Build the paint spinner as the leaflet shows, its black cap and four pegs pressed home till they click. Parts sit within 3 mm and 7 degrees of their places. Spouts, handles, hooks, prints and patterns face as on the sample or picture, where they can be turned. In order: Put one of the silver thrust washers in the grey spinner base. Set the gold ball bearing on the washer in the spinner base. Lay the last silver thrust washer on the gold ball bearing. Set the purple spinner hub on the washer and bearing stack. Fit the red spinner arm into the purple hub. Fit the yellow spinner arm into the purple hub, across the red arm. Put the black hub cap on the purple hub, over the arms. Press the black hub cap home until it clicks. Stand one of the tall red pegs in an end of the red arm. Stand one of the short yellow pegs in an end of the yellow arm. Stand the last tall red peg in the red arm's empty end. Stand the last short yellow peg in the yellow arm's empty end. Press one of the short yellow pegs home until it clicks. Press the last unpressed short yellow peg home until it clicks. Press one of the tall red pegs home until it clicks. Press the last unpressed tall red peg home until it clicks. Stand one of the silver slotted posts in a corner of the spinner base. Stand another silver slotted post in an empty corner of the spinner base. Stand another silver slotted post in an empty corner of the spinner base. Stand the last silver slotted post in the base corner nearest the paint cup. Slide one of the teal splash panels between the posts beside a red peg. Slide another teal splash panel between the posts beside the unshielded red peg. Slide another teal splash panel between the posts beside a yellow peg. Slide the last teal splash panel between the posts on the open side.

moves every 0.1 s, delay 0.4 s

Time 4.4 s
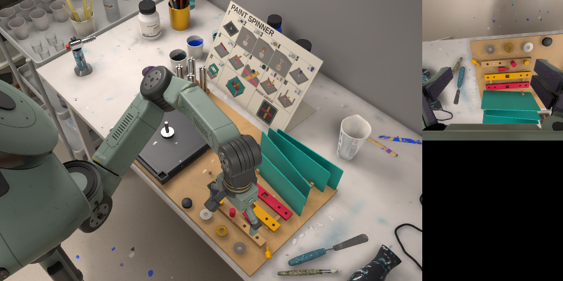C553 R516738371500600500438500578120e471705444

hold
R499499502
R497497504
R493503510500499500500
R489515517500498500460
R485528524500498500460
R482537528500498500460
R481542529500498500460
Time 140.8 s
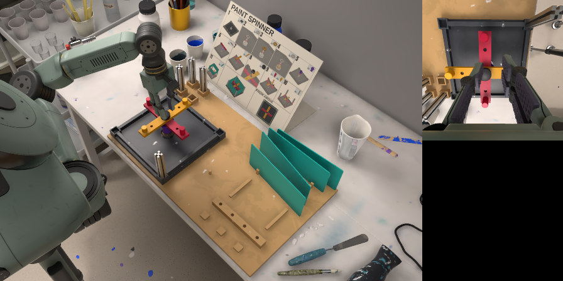C553 R467747468509599489427499431030e377718456

R507502557504500503500
R508503558504500503500
R508505556504500502500
R507508553504500502500
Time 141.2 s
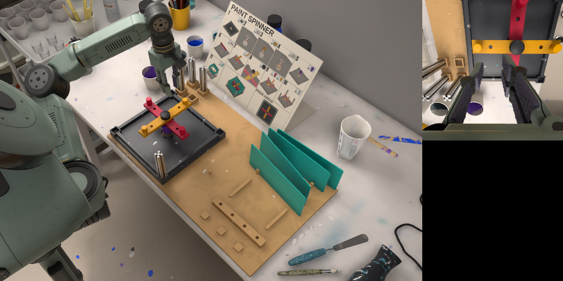C553 R470747491506600493427499431030e387718461

R506510547504500502500
R504512533
R503513518503500501500
R501511507
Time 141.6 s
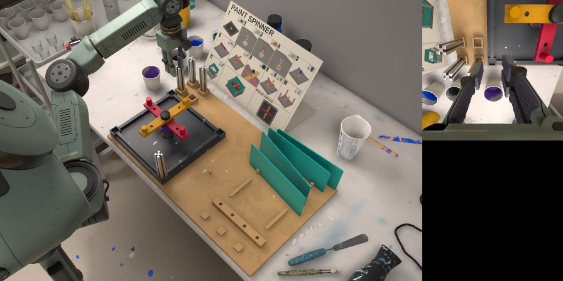C553 R472749515502600496427499431030e401717465

hold
hold
hold
R501506500500501500500
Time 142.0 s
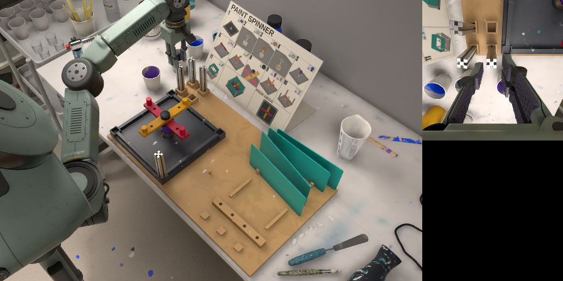C553 R473753526500600499427499431030e411719467

R501512500
R500520500500501500500
R500524500
R500523500
R500516500
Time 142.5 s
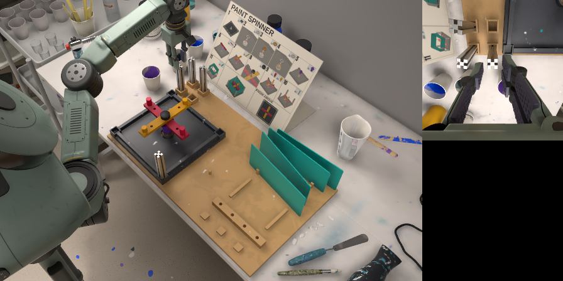C553 R474755526500600500427500432030e410719467

R500509500
R500504500
hold
hold
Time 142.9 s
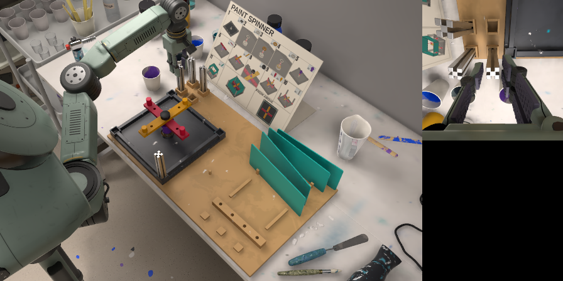C553 R474764526500600500426500432030e408724468

R500500500500500500481
hold
hold
hold
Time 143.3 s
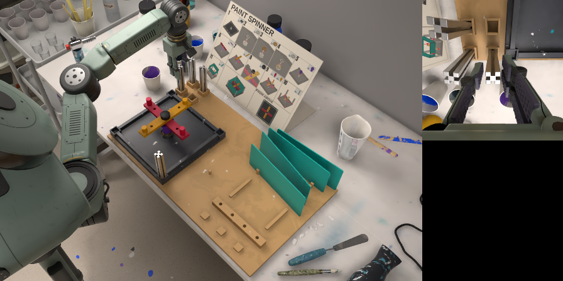C553 R474766526500600500427500432030e407725468

hold
hold
hold
hold
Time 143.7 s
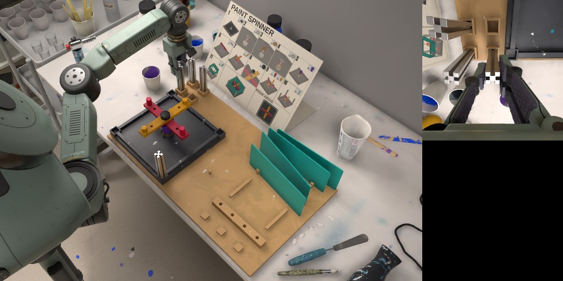C553 R474766526500600500427500432020e407725468

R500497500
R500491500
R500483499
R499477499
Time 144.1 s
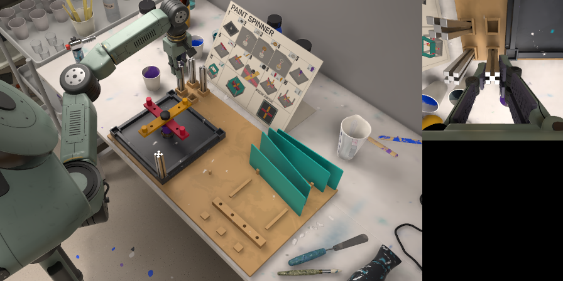C553 R474766526500600500427500432019e407725468

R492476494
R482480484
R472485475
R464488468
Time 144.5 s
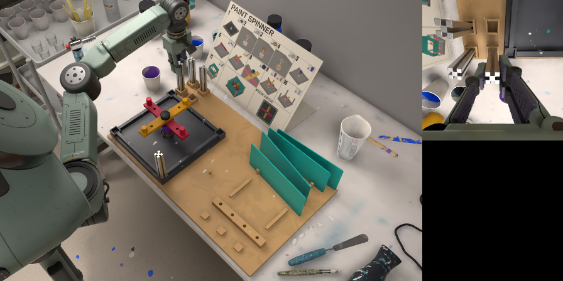C553 R474762526500600500426500432020e408723468

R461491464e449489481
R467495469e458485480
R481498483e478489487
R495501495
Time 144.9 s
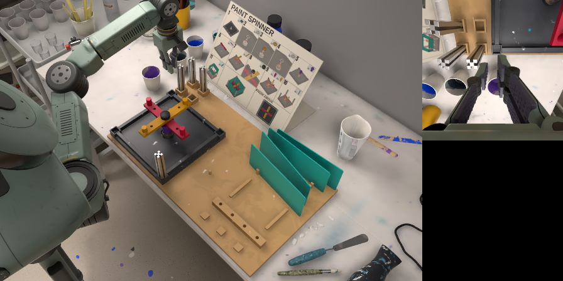C553 R465754519500600501427501432012e400719466

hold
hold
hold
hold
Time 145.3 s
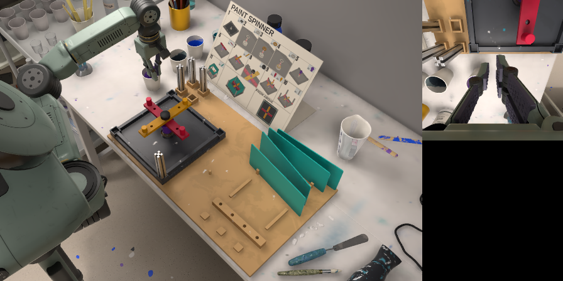C553 R455752509500600501427501432011e383715458

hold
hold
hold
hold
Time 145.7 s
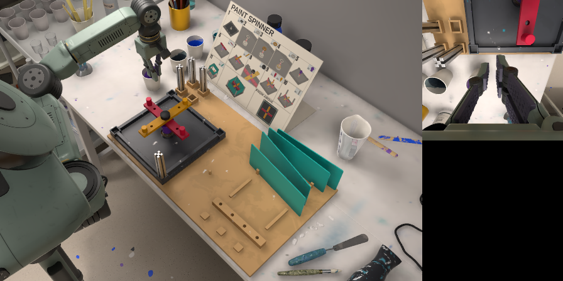C553 R455752509500600500427500432012e384715458

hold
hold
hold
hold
